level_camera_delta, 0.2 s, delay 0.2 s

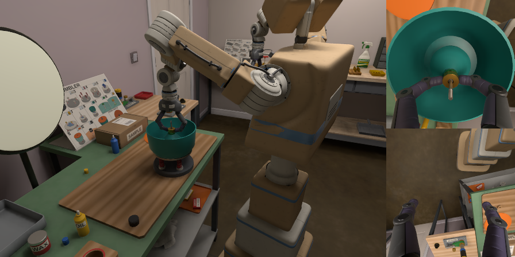R 324 339 1288, 0 100 0, -62 0 -79, 126, tips 0 -74 146, 0 74 147. L -96 462 901, 0 100 0, 97 0 -24, 25, tips 0 21 130, 0 -20 131. Base. Camera 1495, -1 45 90, 100 1 0

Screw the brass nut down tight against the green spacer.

R500500500 L500500500500497500504t500503500i500497500 B500500500
